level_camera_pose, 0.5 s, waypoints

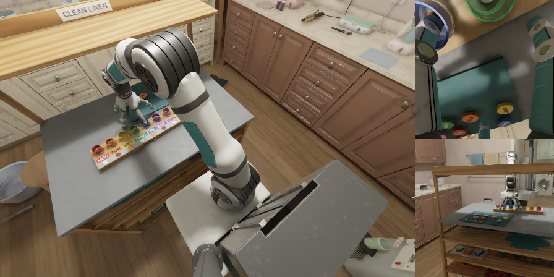R -379 621 534, -13 99 11, -75 -17 64, 158, tips 0 -90 147, 85 -28 147, 53 73 147, -53 73 147, -86 -28 147. Base. Camera 676, 0 85 52, 100 0 0
R405655383487599511425483564158t500500500i500500500m500500500r500500500l500500500 B500500500

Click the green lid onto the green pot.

R405649383487599511425483564135t500515500i485505500m491487500r509487500l515505500
